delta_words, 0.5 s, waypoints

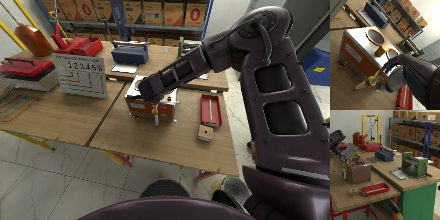R -50 408 357, 1 100 1, 7 -1 100, 31, tips 13 17 104, 20 61 106, 6 62 105, -8 34 55, -18 33 49. Base. Camera 652, 0 79 61, 100 0 0

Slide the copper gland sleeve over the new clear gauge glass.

R right 45 up 12 away 42 tipnear 1 ccw 37 open 1t500499500i500501500m500501500r500500500l500500500 B500500500
